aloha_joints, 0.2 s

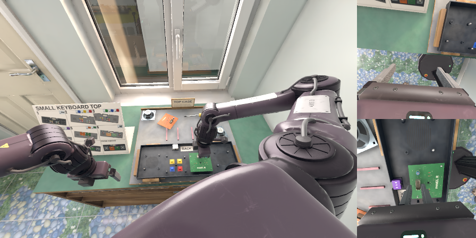R joints 61 76 -96 123 -63 -24 71, 306 -299 80, 1 0 -100, -87 49 -1, 24. L joints 104 32 -121 114 -64 2 139, 404 123 174, 0 0 -100, -50 -86 0, 110. Torso joints 768. Base. Head -33 51. Camera 118 -43 733, 52 -34 -78, -55 -84 0
[1.820, 0.565, -2.113, 1.997, -1.116, 0.029, 2.426, 1.00, 1.065, 1.332, -1.671, 2.139, -1.106, -0.418, 1.231, 0.22, 0.768, 0.000, 0.000, 0.000, -0.580, 0.891]

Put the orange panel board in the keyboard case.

[1.819, 0.564, -2.113, 1.994, -1.115, 0.030, 2.424, 1.00, 1.103, 1.273, -1.639, 2.072, -1.167, -0.380, 1.150, 0.22, 0.768, 0.000, 0.000, 0.000, -0.580, 0.891]
